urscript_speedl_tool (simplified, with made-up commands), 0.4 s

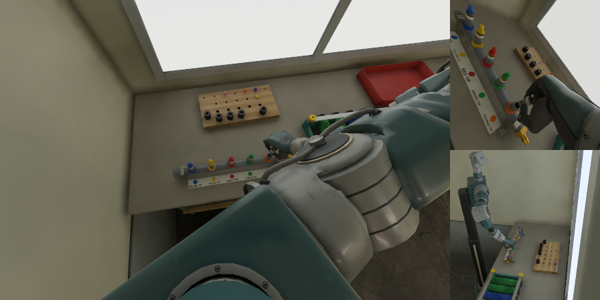R 182 637 272, -1 100 4, -64 -3 77, 3, tips 18 33 106, 18 59 108, 7 44 66, -10 42 59, -22 41 54. Base. Head -34 66. Camera 754, 0 91 41, 100 0 0

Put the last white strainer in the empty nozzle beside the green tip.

speedl(in_tool([-0.006, 0.004, 0.028, -0.15, -0.27, -0.01]), a=5)
rq_move(254)
set_thumb([0.000, 0.000, 0.000])
set_index([0.000, 0.000, 0.000])
set_middle([0.000, 0.000, 0.000])
set_ring([0.000, 0.000, 0.000])
set_little([0.000, 0.000, 0.000])
set_base([0.000, 0.000, 0.000])
set_head([0.00, 0.00])
